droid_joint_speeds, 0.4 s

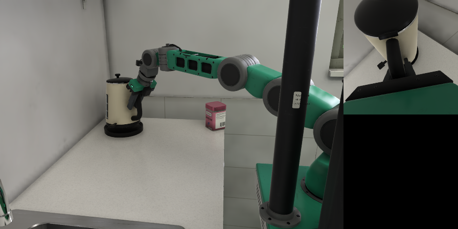R joints -55 69 -6 32 -2 52 2, 526 675 140, 30 47 -83, 82 -57 -3, 24. Torso joints 576. Camera -643 293 528, 93 17 -34, 17 -99 -2

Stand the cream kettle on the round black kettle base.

[0.01, -0.04, 0.05, 0.08, -0.01, -0.10, 0.00, 0.89, 0.000]
